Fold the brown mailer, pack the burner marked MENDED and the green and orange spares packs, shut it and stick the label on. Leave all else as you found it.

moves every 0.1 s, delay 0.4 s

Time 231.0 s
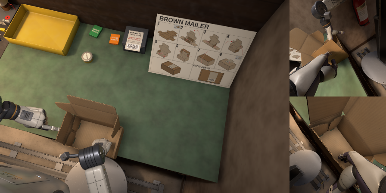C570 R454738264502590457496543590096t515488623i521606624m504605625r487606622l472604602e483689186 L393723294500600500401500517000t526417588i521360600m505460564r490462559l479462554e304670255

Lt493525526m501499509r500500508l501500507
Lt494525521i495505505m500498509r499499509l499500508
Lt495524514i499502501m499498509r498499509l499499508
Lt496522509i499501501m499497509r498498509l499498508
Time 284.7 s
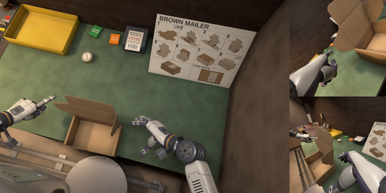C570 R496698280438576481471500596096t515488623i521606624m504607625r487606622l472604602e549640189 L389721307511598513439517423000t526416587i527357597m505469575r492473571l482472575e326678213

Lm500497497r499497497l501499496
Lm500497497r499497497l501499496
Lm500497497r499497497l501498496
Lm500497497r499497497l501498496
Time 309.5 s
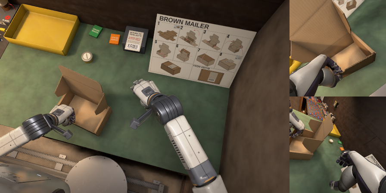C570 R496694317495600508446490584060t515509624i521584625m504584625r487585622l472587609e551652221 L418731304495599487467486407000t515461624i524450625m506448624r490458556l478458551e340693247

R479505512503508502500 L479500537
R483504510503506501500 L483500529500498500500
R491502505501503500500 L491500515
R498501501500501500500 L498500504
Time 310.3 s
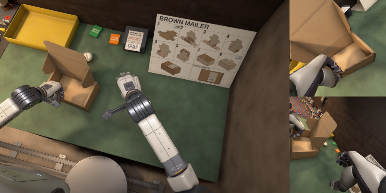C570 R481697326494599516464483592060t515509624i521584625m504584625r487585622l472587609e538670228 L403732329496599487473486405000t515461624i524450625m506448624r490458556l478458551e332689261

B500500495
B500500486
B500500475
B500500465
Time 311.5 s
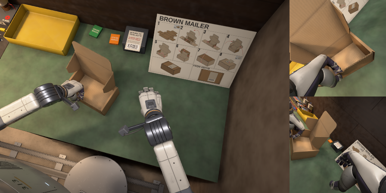C570 R504697309497598517485483597060t515509624i521584625m504584625r487585622l472587609e538670204 L428731329493599488453486413000t515461624i524450625m508449624r490457555l478458551e343689277

B500500423
B500500424
B500500428
B500500433
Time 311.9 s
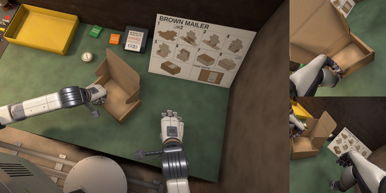C570 R522697286501598517508482598060t515509624i521584625m504584625r487585622l472587609e531670177 L453731324491599490434486426000t515461624i524450625m508449624r490457555l478458551e358689292

B500500440
B500500447
B500500456
B500500465
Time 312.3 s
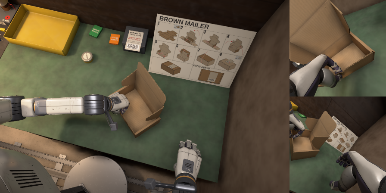C570 R535697261505598517530482594060t515509624i521584625m504584625r487585622l472587609e519670152 L476731313489599492419486443000t515461624i524450625m508449624r490457555l478458551e376689304

B500500476
B500500486
hold
hold
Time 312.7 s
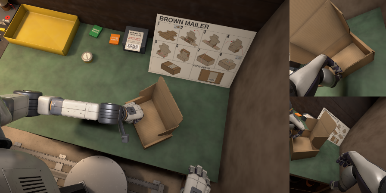C570 R540697242508598516544482588060t515509624i521584625m504584625r487585622l472587609e506670136 L490731303488599494411486456000t515461624i524450625m508449624r490457555l478458551e391689309

Lt505469484i495517491m497511494 B500500500
Lt502486495i498507497m498504498
L500499500t500501500i501499500m500499500
Lt500503500i501497500m500497500
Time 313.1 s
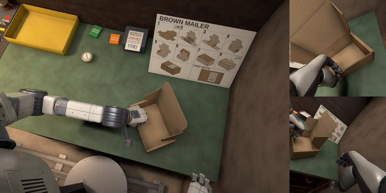C570 R541697238508598515547483587060t515509624i521584625m504584625r487585622l472587609e502670132 L493731300487599494410486459000t515461624i524450625m508449624r490457555l478458551e396689311

Lt500504500i500495500m501496500
Lt500513500i501483500m501485500r500501504l501501503
Lt500525500i501476500m501476501r500501503l500501503
Lt500528500i500474500m499474501r500502507l501502506
Lt500519500i499479500m498479501r500501504l500501503
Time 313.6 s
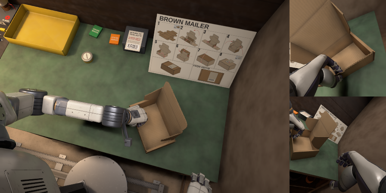C570 R541697238508598515547483587060t515509624i521584625m504584625r487585622l472587609e502670132 L493731300487599494410486460001t515464624i525448626m508447624r490457555l478458551e395689311

Lm497488500
Lr500500502l500500502
Lm499498500r500500502
Lr500500502
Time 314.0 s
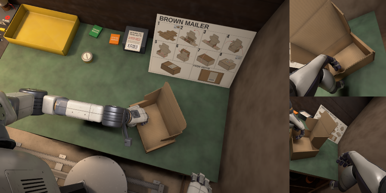C570 R541697238508598515547483586060t515509624i521584625m504584625r487585622l472587609e502670132 L493731300487599494410486460046t515485624i525424626m509424625r490459559l478460554e396689311

Lr500500502l501500502
L500499500
L500496500500502499500
L499491500501506498500r500501501
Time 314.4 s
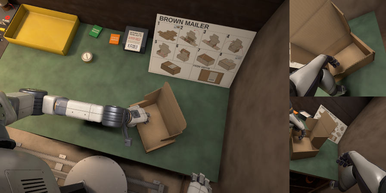C570 R541697238508598515547483586060t515509624i521584625m504584625r487585622l472587609e502670132 L493731300487599494410486460067t515494624i524412626m507412625r490459564l478460558e396689311

L497486501501511497500
L495481501501514496500
L489478503501516494500
L482479505501517494500
L476482512502517495500
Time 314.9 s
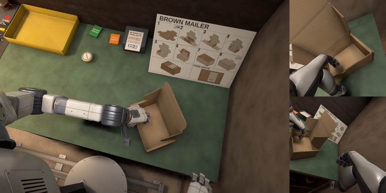C570 R541697238508598515547483586060t515509624i521584625m504584625r487585622l472587609e502670132 L493729300489599495408488463067t515494624i524412626m507412625r490459565l479461559e395689312

L474485519503517495500
L475491530505515496500
L477496540507514498500
L479499546508513499500
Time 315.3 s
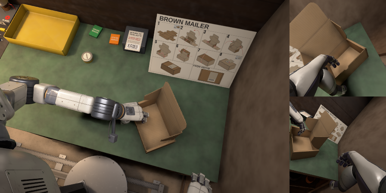C570 R541697238508598515547483586060t515509624i521584625m504584625r487585622l472587609e502670132 L488721301495600499401495485067t515494624i524412626m507412625r490460566l479461559e387682322

L479499548508511499500
L476498547507507500500
L474496544505503500500
L478495535504500500500e497441519
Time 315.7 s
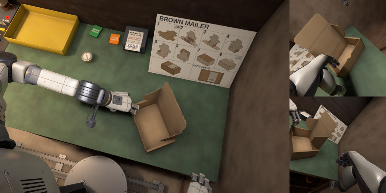C570 R541697238508598515547483586060t515509624i521584625m504584625r487585622l472587609e502670132 L478716313501600507400501508067t515494624i524412626m507412625r490460566l479461559e374663336

L484495524503498500500e504451515
L488496518502497500500e513455514
L489497516501497500500e523449515
L489497515e526451513
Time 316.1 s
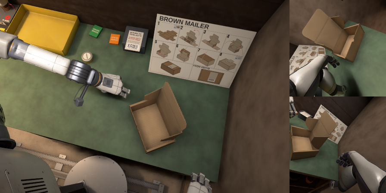C570 R541697238508598515547483586060t515509624i521584625m504584625r487585622l472587609e502670132 L468715333503598517402500519067t515494624i524412626m507412625r490460566l479461559e368637348

L485495520501497500500e517459505
L478493529502495500500e504464499
L472491536502493500500
L468490539502493500500
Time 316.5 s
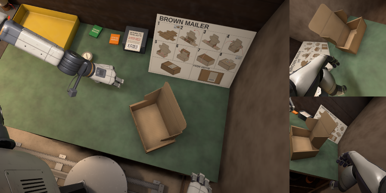C570 R541697238508598515547483586060t515509624i521584625m504584625r487585622l472587609e502670132 L461714342503598520401500516067t515494624i524412626m507412625r490460566l479461559e373616355

L467491541503493500500
L468491542503493500500
L468491542503492500500
L468491541503493500500
